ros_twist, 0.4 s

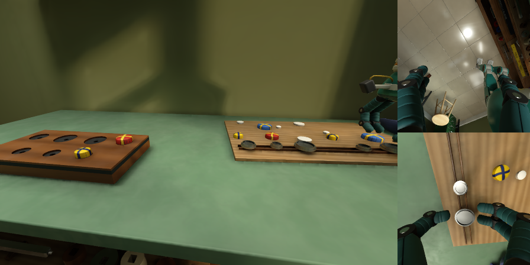R 161 -631 49, 0 0 -100, 67 -74 0, 44, tips 0 -31 129, 12 30 131, -12 30 131. L 271 425 312, 0 1 -100, 12 -99 -1, 126, tips 0 75 145, 12 -74 147, -12 -74 147. Base. Head -40 21. Camera 171 -60 199, 72 -60 -36, -64 -77 0

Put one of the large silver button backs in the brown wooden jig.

right_twist: {linear: {x: -0.051, y: -0.049, z: -0.004}, angular: {x: 0.00, y: 0.00, z: 0.00}}
right_gripper: {position: 0.044}
right_thumb: {thumb_x: 0.000, thumb_y: 0.000, thumb_z: 0.000}
right_index: {index_x: 0.000, index_y: 0.000, index_z: 0.000}
right_middle: {middle_x: 0.000, middle_y: 0.000, middle_z: 0.000}
left_twist: {linear: {x: 0.000, y: 0.000, z: 0.000}, angular: {x: 0.00, y: 0.00, z: 0.00}}
left_gripper: {position: 0.126}
left_thumb: {thumb_x: 0.000, thumb_y: 0.000, thumb_z: 0.000}
left_index: {index_x: 0.000, index_y: 0.000, index_z: 0.000}
left_middle: {middle_x: 0.000, middle_y: 0.000, middle_z: 0.000}
cmd_vel: {linear: {x: 0.000, y: 0.000}, angular: {z: 0.000}}
head: {pan: 0.00, tilt: 0.00}
